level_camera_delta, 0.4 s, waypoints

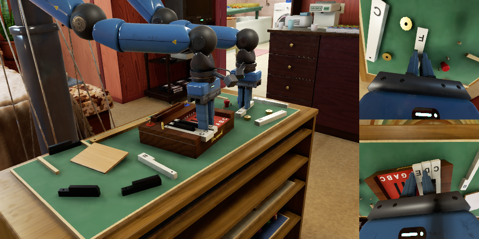R 57 343 795, 3 100 -2, -56 0 -83, 20. L 211 384 1040, 0 100 0, -83 0 56, 11. Base. Camera 423, -2 38 92, 100 5 0

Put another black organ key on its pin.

R500499500500500500515 L489443486499536499489 B500500500
